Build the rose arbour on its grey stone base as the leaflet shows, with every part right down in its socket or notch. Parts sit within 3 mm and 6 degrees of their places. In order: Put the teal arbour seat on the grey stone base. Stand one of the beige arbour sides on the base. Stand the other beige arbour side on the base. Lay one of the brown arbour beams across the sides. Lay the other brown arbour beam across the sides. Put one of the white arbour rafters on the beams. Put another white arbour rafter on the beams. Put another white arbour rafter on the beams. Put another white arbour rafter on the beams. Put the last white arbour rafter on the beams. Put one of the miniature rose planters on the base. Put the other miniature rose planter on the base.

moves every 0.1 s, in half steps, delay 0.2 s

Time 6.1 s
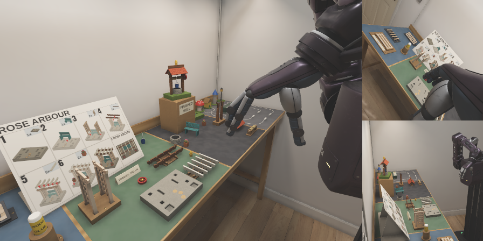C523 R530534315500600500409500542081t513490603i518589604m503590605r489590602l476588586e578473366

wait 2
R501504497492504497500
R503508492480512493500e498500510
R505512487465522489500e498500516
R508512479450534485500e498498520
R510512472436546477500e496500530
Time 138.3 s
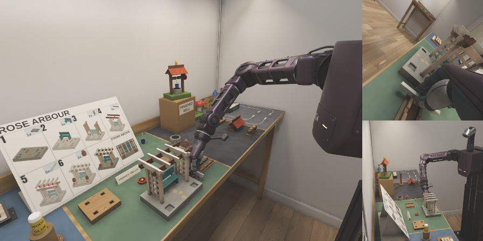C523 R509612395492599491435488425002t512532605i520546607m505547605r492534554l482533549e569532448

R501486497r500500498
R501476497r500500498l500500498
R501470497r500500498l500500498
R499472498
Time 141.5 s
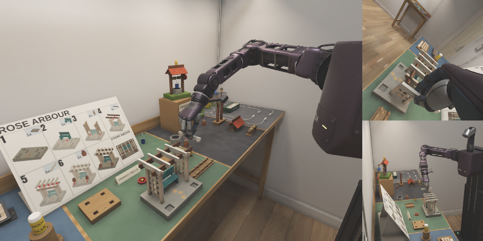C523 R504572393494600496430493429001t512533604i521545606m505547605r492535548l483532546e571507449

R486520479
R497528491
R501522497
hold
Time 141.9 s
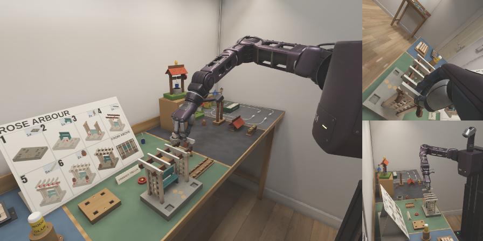C523 R500574388494600496430493429001t512533604i521545606m505547605r492535548l483532546e565507446

hold
hold
hold
R499500498502502499500
R499502496
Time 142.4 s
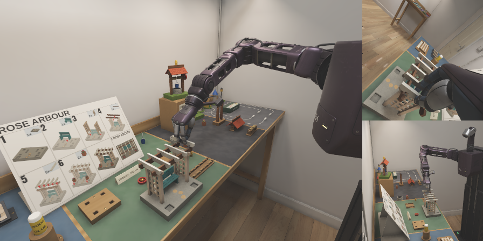C523 R500575388494600496430493429001t512533604i521545606m505547605r492535548l483532546e565508446

R501504496
R501506496
R501508497
R501508497
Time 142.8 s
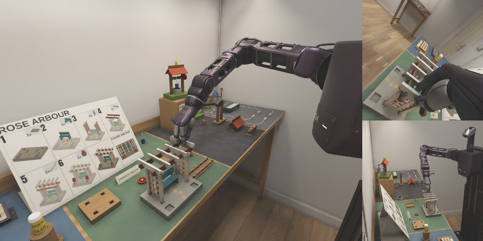C523 R500576388494600497430494429001t512533604i521545606m505547605r492535548l483532546e565508446

R501508497
R501508497
R501508497
R501508497
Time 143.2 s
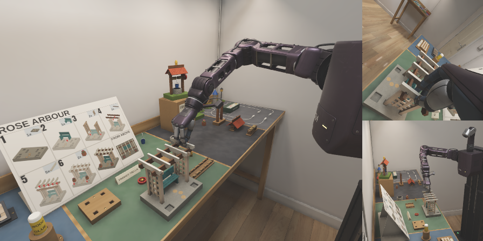C523 R500578388494600497429494429001t512533604i521545606m505547605r492535548l483532546e564509446

hold
hold
hold
Rt502513495i498493497m499493497l500499500
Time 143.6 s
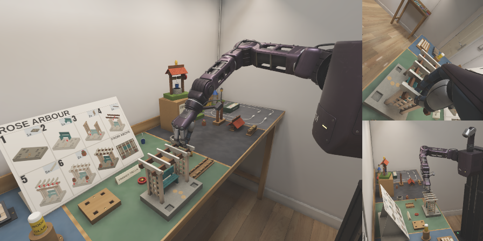C523 R500579388494600497430494429001t512533604i521545606m505547605r492535548l483532546e564510446

Rt501504499i499498499m500498499l499500500
Rt500499500i500501500m500501500l500501500
Rt500497500i500503500m500503500l500501500
Rt500495500i500505500m500505500l501500500
Rt501493500i500509500m500507500r500499503l500500501
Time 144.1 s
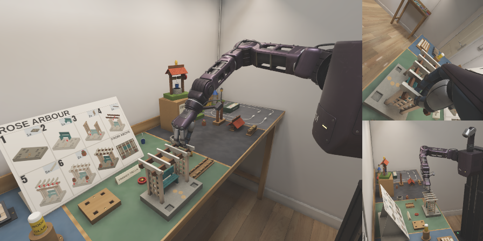C523 R500579388494600497430494429005t512531605i521547606m505548606r492535548l482533545e564510446

Rt501495500i499506500m500504500
Rr499501504l500500502
Rr499500505l500501503
hold
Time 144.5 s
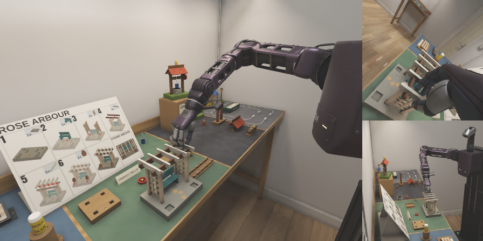C523 R500579388494600497430494429017t513525604i521554606m505554606r492534550l482533547e564510446

Rr500499503l500500502
hold
Rr500500501
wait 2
R501490504
R501478510503498501500
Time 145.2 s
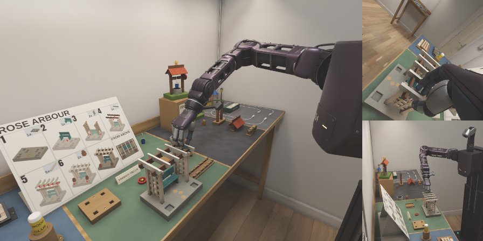C523 R500579388494600497430494429017t513525604i520554606m505554606r491534555l482533550e564510446

R503466516503498503500
R504464518505498502500
R503468516503498503500
R502476512503498503500
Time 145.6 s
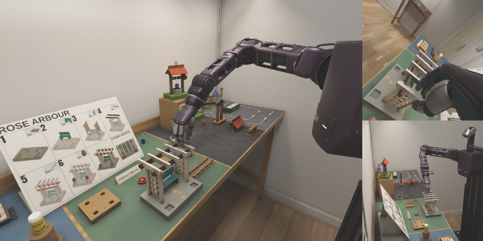C523 R500574391493600498430494429017t513525604i520554606m505554606r491534555l482533550e567508447

R502486506
hold
hold
hold
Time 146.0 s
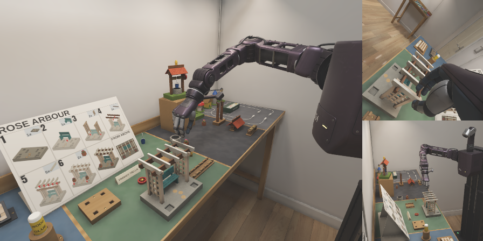C523 R500571393492600500431494428017t513525604i520554606m505554606r491534555l482533550e569507448

Rt500499500i500501500m500499499
Rt500492502i499510502m500493494
Rt500480502i497523502m499484480
Rt500470500i494530499m500485468
Rt500472497i495525496m500491467
Ri495514496m501498476
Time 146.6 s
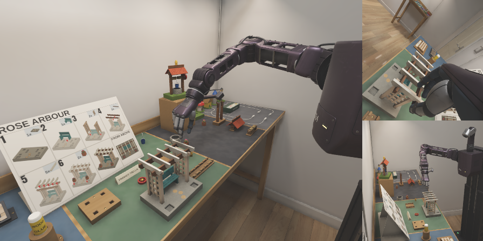C523 R500571393492600500431494428037t513508607i518575608m504539587r491534555l482533550e569507448

Rm501500489
Rm500499495
hold
Rm500500499
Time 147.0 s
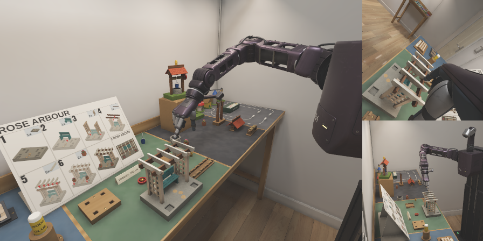C523 R500571393492600500431494428060t513490603i513587604m505537563r491534555l482533550e569507448

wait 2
R501504516t500517501i500488501
R503508539503498501500
R505516570506496504500t500515501i500487501e537520521
R507522588510492509500t500512500i500490500e546522524
R508528603516488516500t500507500i500489500
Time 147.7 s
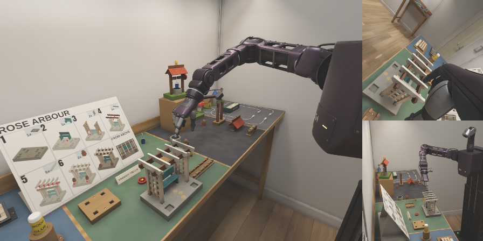C523 R500572398491600500432494427040t513504604i513577606m505537563r491534555l482533550e573509450

R508530609522484520500t500506500i500490500
R510534609523480524500t500503500i500496500
R510536607524478526500i500497500
R510540602524478528500t500503500
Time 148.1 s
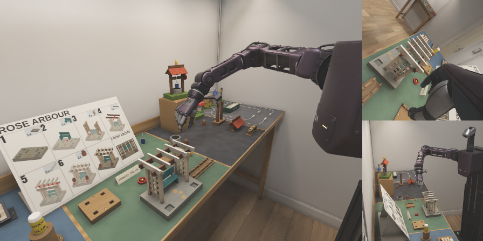C523 R501577418481598510438495421026t513512604i513565606m505537563r491534555l482533550e583515455

R509544600524480528500t500502500i500495499
R510552596522480528500t501507499i501490498m500500498r500500499l501500499
R508558590521480529500t500501500i499500500m500500499r500500501l500500501
R506564572515484524500m500499500e514550497
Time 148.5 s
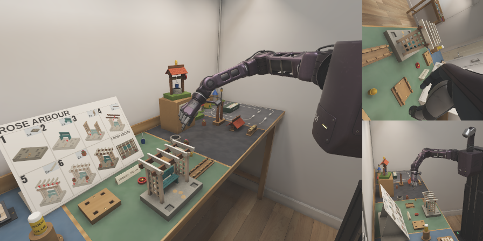C523 R503585438462590520450498413022t513515605i513562605m505537563r491534555l482533550e592524457

R504564549510490516500i499505501m500500501r500500501l500500501
R502556525507494508500i500502500
R500542506
R500524500
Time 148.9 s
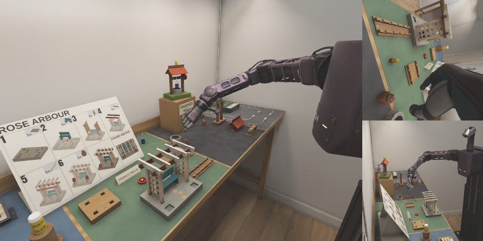C523 R504597452449583523458499409021t513516605i512562606m505536562r491534556l482533550e593533456

hold
hold
hold
hold
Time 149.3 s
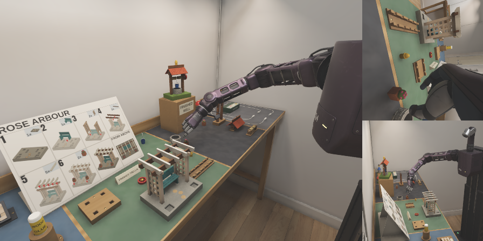C523 R503601452448582524459500409021t513516605i513563605m505537562r491534556l482533550e592535456

hold
R501514497500504500500t500504500i500497500
R500530500500506500500t500509499i501492499m500500498r500500498l500500498
R500546500500506500500t500504499i500496499m499500500r500500499l501500500
R500548500t500499500i500501500m500500501
R502544499500502500500m500500501r500500501l500500501
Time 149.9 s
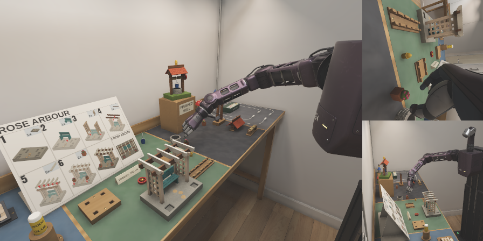C523 R503605453448582525457500410014t513521604i513558605m505537561r491534555l482533549e592538455

R501536497
R501520497
hold
hold
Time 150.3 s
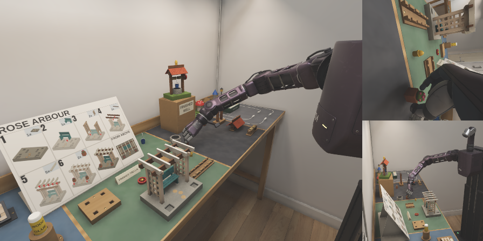C523 R504613453449582525456500410018t513518604i513561605m505537562r492534556l482533550e590543453

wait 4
R499498498
hold
hold
hold
Rt500506500i500496500
hold
Ri500495500
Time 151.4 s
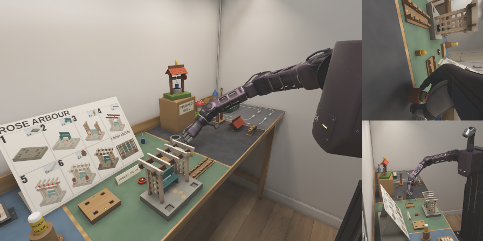C523 R503613453449582525456500410017t513519604i513560605m505537562r492534556l482533550e590543453

Rt500504500i500495500
Rt500504500i500495500
Ri500495500
Rt500503499i500497499
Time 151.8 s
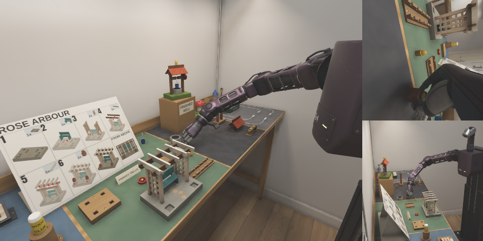C523 R503613453449582525456500410009t513525605i513555606m505537562r492534556l482533550e590543453

Rt501509497i502490497m500500498r500500498l501501498
Rt501516494i502484494m500500497
Rt502517494i503483494r500500497
R501494497t501517494m500500497l501500498
R501484497i503483494m500500497r500500498
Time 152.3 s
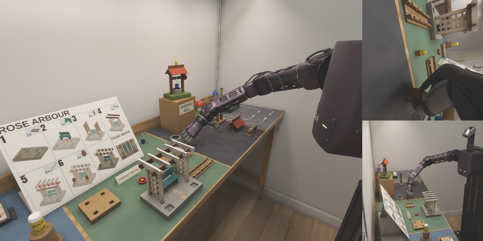C523 R503613453449582525456500410007t513526604i513553605m505537560r492534554l482533549e590543453

R501472497r500500498l500500498
R501464497t502516495m500500497r500500498l500500498e503474509
R501468497
Rm500500498r500500498l500500498
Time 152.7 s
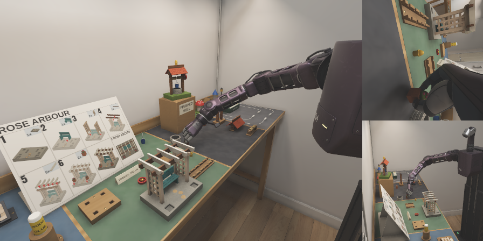C523 R503610453449582525456500410006t512527604i513554605m505537557r492534552l482533547e591540454

Rm500500498r500500498
R499498498
Rm500501498r500501498l500501498
Rt503517494l501499501
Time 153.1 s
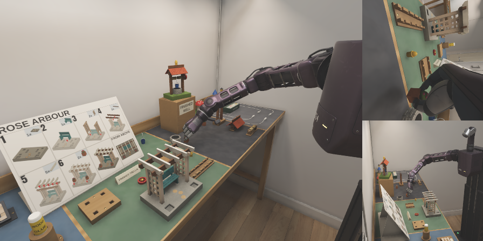C523 R504607453449582525456500410006t512526604i513553605m505537554r492534549l482533544e591538455

hold
hold
Rt502517494l501499501
hold
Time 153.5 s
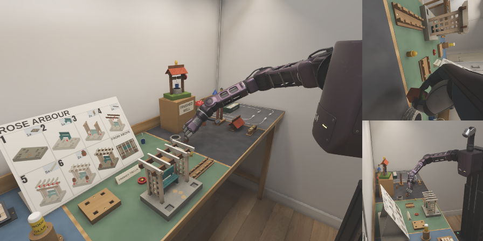C523 R503607453449582525456500410007t513526604i513553605m505538553r492534548l483533545e591538455

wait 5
R501480491
R500460481
R496438457500502500500
R492428433
R488422411500504500500e488426508
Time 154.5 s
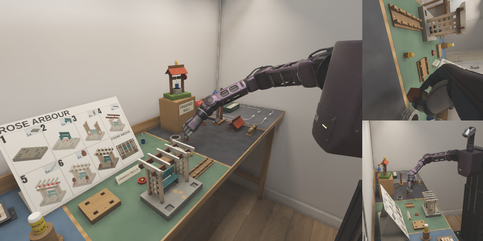C523 R503603451449582525456500410007t513526604i513553605m505538553r492534548l483532545e593534456

R486424403500504500500e473416503
R485428397500504500500e466426495
R482432392499504498500e471456495
R482436392499506498500
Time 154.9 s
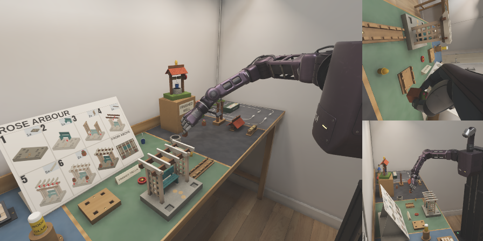C523 R501589435449582527454500411007t513526604i513553605m505538553r492534548l483532545e588519457

R478436393498506501500
R476440394499506503500
R476444390499506503500
R479448385500506500500
